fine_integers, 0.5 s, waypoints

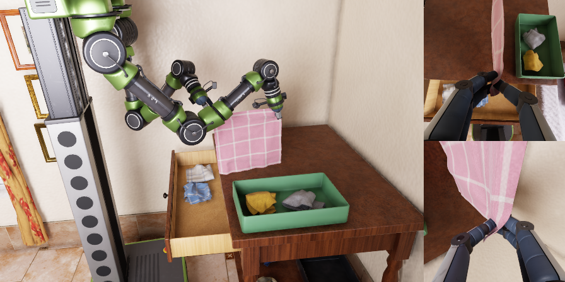R 685 -33 1060, 31 62 -72, -11 78 62, 0, tips 0 -4 145, 12 2 147, -12 3 147. L 436 -10 1061, 53 -5 -85, -11 -99 -1, 0, tips 0 3 145, 12 -3 148, -12 -1 146. Base. Camera 249 -1213 1542, 12 89 -43, 99 -16 -5
68537,-3306,105985,-10,26430,9475,0,0,-363,14501,1152,224,14704,-1151,337,14654,43619,-1019,106055,29970,-1768,8654,0,0,340,14475,1152,-275,14753,-1152,-121,14592,0,0,0

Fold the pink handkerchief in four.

68682,-639,103784,-30,26429,9462,0,0,2717,12379,1152,-2334,13113,-1152,-2263,13060,44151,1589,103698,30055,-1825,8639,0,0,-2727,12313,1151,2433,13132,-1152,2163,13207,16,6,0
